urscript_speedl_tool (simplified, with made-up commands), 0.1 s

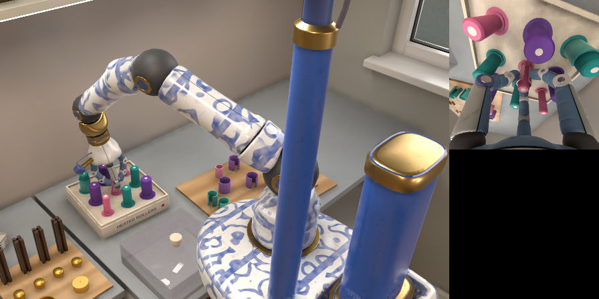R -290 887 1131, 17 98 7, -43 1 90, 20, tips 0 -17 145, 16 9 146, -16 9 146. Base. Camera 1750, 1 56 83, 100 -2 0

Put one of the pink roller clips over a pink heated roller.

speedl(in_tool([0.000, 0.000, 0.000, 0.02, -0.02, 0.01]), a=5)
rq_move(246)
set_thumb([0.000, -0.053, 0.028])
set_index([0.070, 0.038, 0.045])
set_middle([-0.066, 0.036, 0.038])
set_base([0.000, 0.000, 0.00])
